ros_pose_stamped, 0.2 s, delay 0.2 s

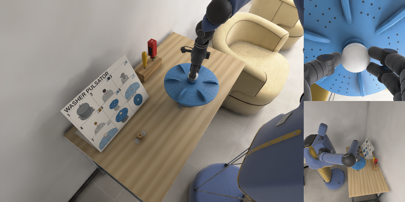R 573 -168 200, 0 1 -100, 31 -95 -1, 42, tips 0 -32 176, 15 32 178, -15 32 178. Base. Camera 334 503 940, 34 -45 -82, -80 -60 0
pose: {position: {x: 0.5730, y: -0.1680, z: 0.2003}, orientation: {x: -0.988, y: -0.155, z: -0.001, w: 0.003}}
gripper: {position: 0.0417}
thumb: {thumb_x: 0.0000, thumb_y: -0.0320, thumb_z: 0.1763}
index: {index_x: 0.0152, index_y: 0.0319, index_z: 0.1779}
middle: {middle_x: -0.0152, middle_y: 0.0325, middle_z: 0.1780}
base: {forward: 0.0000, left: 0.0000, turn_left: 0.000}

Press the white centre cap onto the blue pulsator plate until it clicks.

pose: {position: {x: 0.5714, y: -0.1665, z: 0.1935}, orientation: {x: -0.988, y: -0.156, z: -0.001, w: 0.003}}
gripper: {position: 0.0272}
thumb: {thumb_x: 0.0000, thumb_y: -0.0128, thumb_z: 0.1698}
index: {index_x: 0.0152, index_y: 0.0164, index_z: 0.1740}
middle: {middle_x: -0.0152, middle_y: 0.0159, middle_z: 0.1732}
base: {forward: 0.0000, left: 0.0001, turn_left: 0.000}
